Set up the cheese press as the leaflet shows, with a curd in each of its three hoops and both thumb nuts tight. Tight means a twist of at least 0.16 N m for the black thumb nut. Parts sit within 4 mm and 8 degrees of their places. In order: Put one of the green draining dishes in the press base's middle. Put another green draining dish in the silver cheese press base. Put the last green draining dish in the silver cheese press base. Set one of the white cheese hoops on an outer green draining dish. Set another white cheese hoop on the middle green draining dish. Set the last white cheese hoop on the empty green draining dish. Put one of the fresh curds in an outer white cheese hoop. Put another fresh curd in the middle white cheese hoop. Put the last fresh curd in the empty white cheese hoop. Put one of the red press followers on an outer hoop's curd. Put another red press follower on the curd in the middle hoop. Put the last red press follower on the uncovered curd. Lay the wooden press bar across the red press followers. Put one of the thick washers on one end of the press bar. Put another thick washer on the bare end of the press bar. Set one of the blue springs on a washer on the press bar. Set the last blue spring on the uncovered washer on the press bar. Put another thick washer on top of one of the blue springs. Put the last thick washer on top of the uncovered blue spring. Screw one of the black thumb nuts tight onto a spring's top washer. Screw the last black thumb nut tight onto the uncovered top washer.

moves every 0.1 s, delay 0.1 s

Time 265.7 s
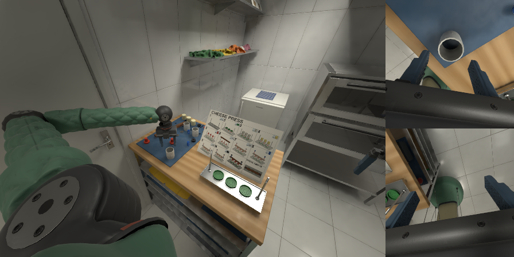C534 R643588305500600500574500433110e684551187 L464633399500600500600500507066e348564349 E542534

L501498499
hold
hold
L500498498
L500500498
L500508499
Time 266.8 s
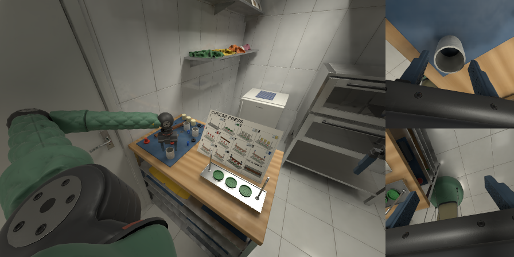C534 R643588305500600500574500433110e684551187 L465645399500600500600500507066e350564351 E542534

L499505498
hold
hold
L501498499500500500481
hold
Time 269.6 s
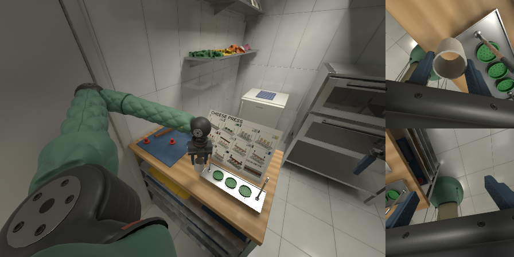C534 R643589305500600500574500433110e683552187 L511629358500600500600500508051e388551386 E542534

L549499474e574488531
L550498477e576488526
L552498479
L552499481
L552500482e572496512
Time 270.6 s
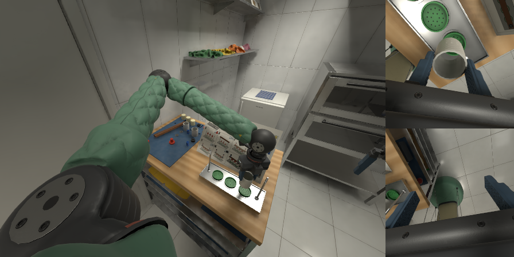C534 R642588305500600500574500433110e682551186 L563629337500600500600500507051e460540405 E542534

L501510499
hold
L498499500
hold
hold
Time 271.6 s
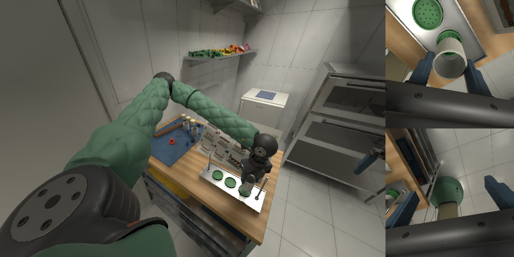C534 R642588305500600500574500433110e682551186 L565633337500600500600500507051e464543405 E542534

hold
hold
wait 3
L499507500
L498515499
L498516499
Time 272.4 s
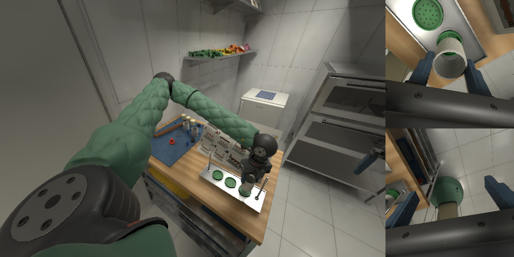C534 R642588305500600500574500433110e682551187 L565634337500600500600500507051e464544405 E542534

L499512500
L498508500
L498505499
L499504499e505501500
L499505499
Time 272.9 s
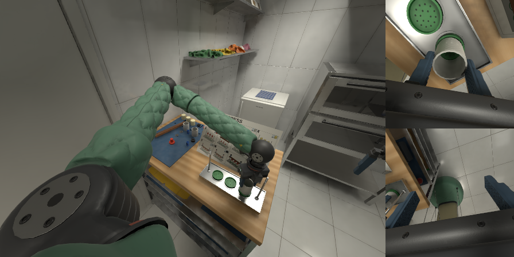C534 R642588305500600500574500433110e682551186 L564641337500600500600500507051e465548405 E542534

L499504500
L499504500
L499502500
hold
hold
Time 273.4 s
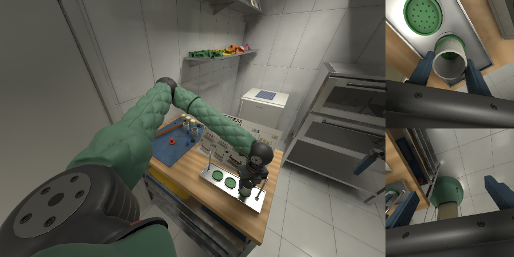C534 R642588305500600500574500433110e682551186 L565644337500600500600500507051e466549405 E542534

L499499499500500500511
hold
hold
hold
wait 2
L498485500
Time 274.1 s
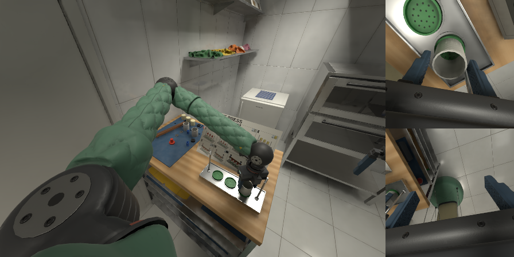C534 R642588305500600500574500433110e682551186 L565644337500600500600500507062e466549405 E542534

L497470502500500500504
L494458509
L489455518e475478498
L483461531e462482498
L478472541e453491498
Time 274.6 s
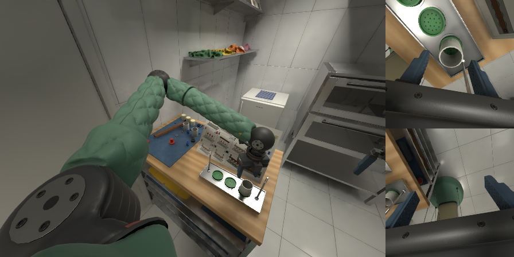C534 R642588305500600500574500433110e682551186 L562626342500600500600500507066e459540405 E542534

L475479548e452497496
L474483549e453501495
L475484547e458501494
L475483548e459502493
L475484547e466501492
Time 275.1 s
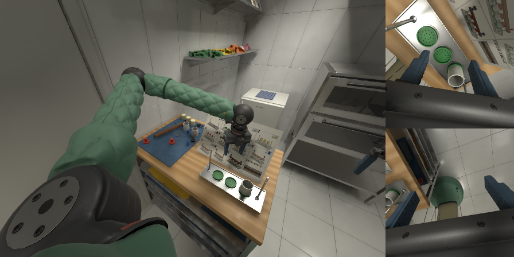C534 R642588305500600500574500433110e683551186 L550616367500600500600500507066e432537402 E542534

L475484548
L476484546
L476483547
L476483548
L475483548e482500493
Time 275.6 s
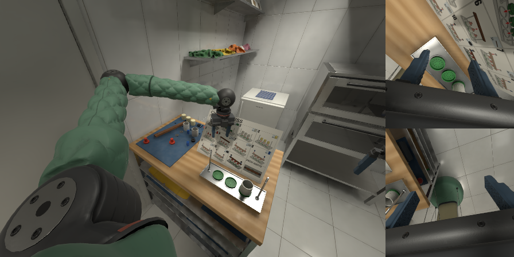C534 R642588305500600500574500433110e683551186 L537608393500600499600500507066e412539396 E542534

L476483546e485499494
L476483545e488501495
L476483546e491501496
L477483546e493500497
L476483547e496500498
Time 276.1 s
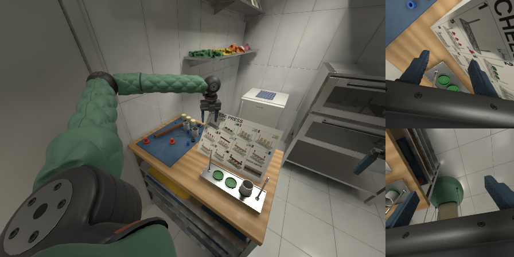C534 R643588305500600500574500433110e683551186 L524600418500600499600500507066e401540392 E542534

L476483547e498499499
L476483547
L477485545
L477494545
L478506543
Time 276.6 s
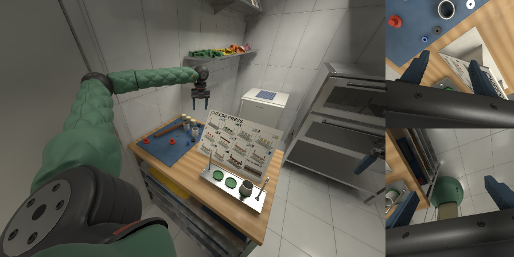C534 R643588305500600500574500433110e683551186 L512593444500600499600500507066e396540389 E542534

L484526531e509504505
L490542519
L496552507
L499554500
L500553498
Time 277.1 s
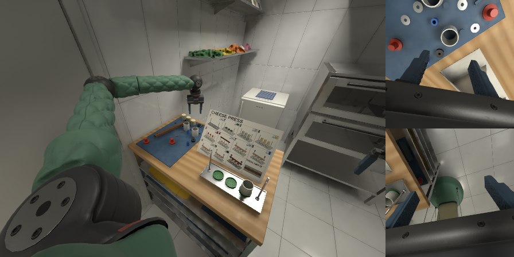C534 R643588305500600500574500433110e683551186 L505612456500600499600500507066e397544390 E542534

L500549498e513510507
L501537498e512506506
L500524498e512505506
L500511498
hold
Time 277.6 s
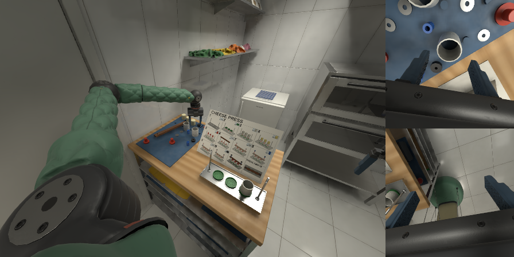C534 R643587305500600500574500433110e683551186 L505633456500600500600500507066e399549391 E542534

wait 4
L500498498
hold
L500497497
hold
hold
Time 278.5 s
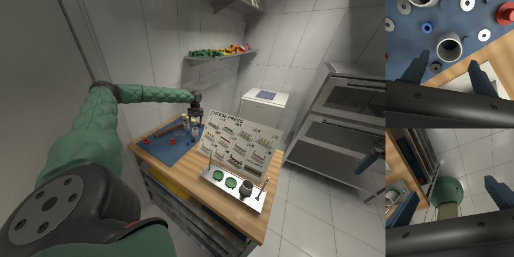C534 R643587305500600500574500433110e683551186 L506633456500600500600500507066e399549391 E542534

L500498499
L500504499
L500513498
L499522498
L499526498
L499523498
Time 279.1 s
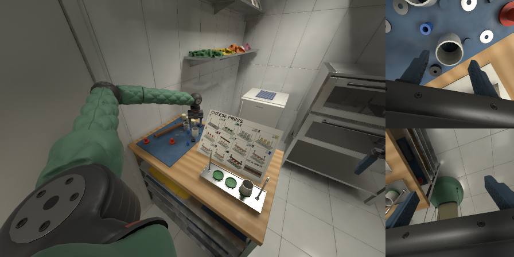C534 R643587305500600500574500433110e683551186 L506638456500600500600500507066e400551392 E542534

L500517499
L500508499
L500502498
hold
hold
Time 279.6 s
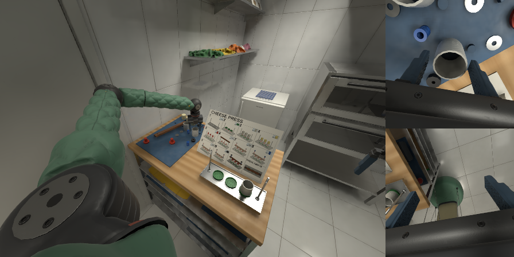C534 R643587305500600500574500433110e683551186 L505647456500600500600500507066e401553392 E542534

L500498499500500500481
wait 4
L500498498500500500495
hold
hold
L500484498
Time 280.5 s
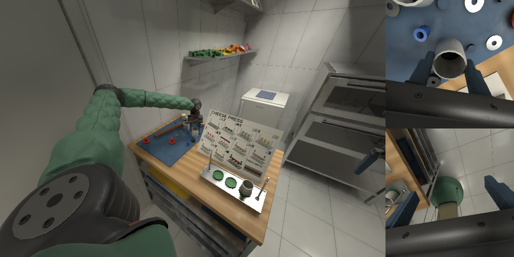C534 R643587305500600500574500433110e683551186 L505647456500600500600500507051e401553393 E542534

L500469498e505491502
L500454499e503487501
L500445499e501488500
L500441498e500487499
L500441498e504487501
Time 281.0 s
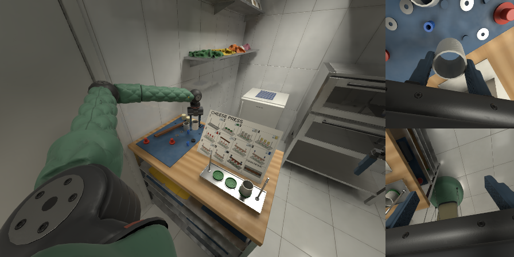C534 R643588305500600500574500433110e683551186 L505628456500600500600500507051e398549391 E542534

L500441499e505486501
L501441498
L504442491
L507448481
L513466466
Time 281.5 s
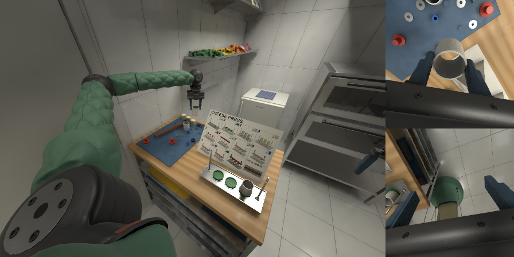C534 R643587305500600500574500433110e683551186 L506597454500600500600500508051e396542389 E542534

L518487454e505495502
L521503448500500500500e507496503
L522511447
L522516448
L522516449
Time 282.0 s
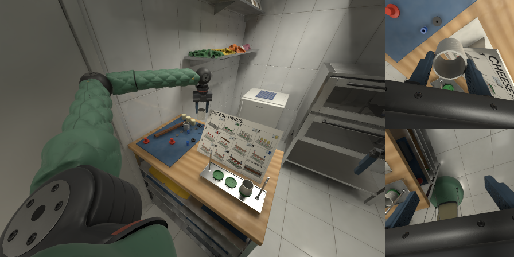C534 R643587305500600500574500433110e683551186 L516595430500600501600500508051e395540389 E542534

L522516447
L521515447e517497508
L520515447e520496509
L521515447e525498511
L522516448e528498512
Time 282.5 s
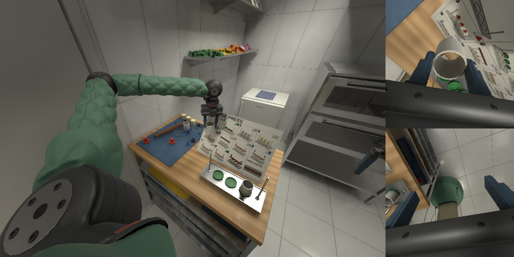C534 R643588305500600500574500433110e683551186 L527604403500600500600500508051e400540391 E542534

L521516449e531499512
L521516448e533497512
L522515447
L521515448
L521515448
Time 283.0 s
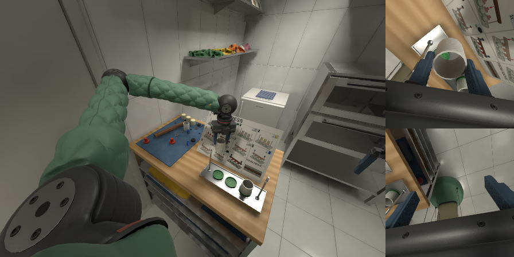C534 R642587305500600500574500433110e683551187 L539613376500600500600500508051e414538397 E542534

L521515448e546501513
L520516449e551500511
L518523456e548504510
L514530463
L508528480
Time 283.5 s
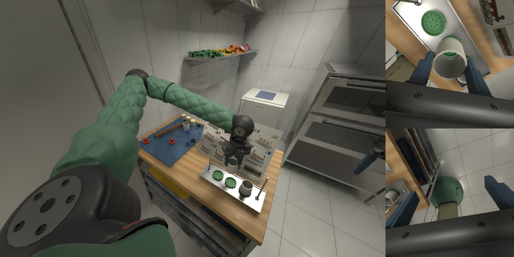C534 R642588305500600500574500433110e683551187 L549625352500600500600500508051e436539403 E542534

L502523493
L498513498
hold
hold
hold
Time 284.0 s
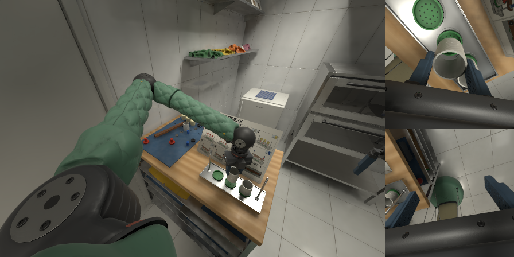C534 R642588305500600500574500433110e683551186 L550633348500600500600500508051e442544404 E542534

L500499500
hold
L500500500
L499500500
hold
